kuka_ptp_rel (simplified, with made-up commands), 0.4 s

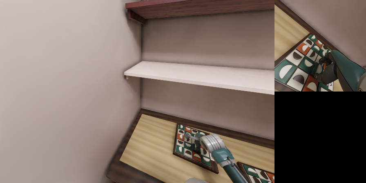R joints -47 26 57 117 28 -68 35, 172 -589 67, -5 -3 -100, 47 -88 0, 18, tips 15 24 124, 15 70 125, 7 45 62, -10 43 56, -22 42 51. Torso joints 765. Base. Camera 122 -60 692, 70 -52 -49, -60 -80 0

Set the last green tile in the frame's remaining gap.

PTP_REL {A1 -0.45, A2 -0.42, A3 -0.40, A4 -0.78, A5 0.75, A6 2.10, A7 -1.69}
GRIP(3.4)
